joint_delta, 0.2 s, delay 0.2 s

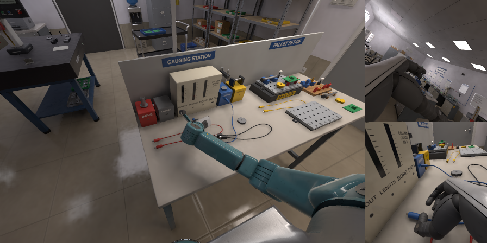R joints 30 21 -37 91 -27 -87 141, 586 -298 29, 75 -2 -66, -3 -100 0, 11, tips 17 28 106, 18 65 107, 6 44 73. L joints 103 127 6 144 88 -94 120, 142 417 633, 99 12 -4, 10 -92 -37, 96, tips 15 12 123, 21 -106 124, 4 -106 125. Torso joints 335. Base. Head -22 45. Camera 134 -31 544, 66 -27 -71, -38 -93 0

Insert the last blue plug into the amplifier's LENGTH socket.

R551456494361500554521495t500504501i500497500m500500501 L499500501500500500500500 B500500500
